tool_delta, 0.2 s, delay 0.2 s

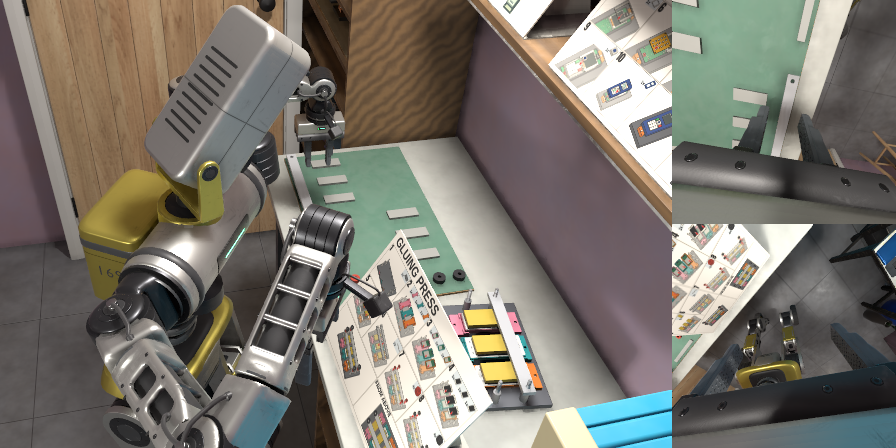R 16 792 646, 0 100 0, -31 0 -95, 110. L 11 1032 1403, 0 100 0, -98 0 -21, 37. Base. Camera 1211, 3 66 75, 100 -5 0

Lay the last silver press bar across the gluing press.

R500500500 L472516582500500498501 B500500500
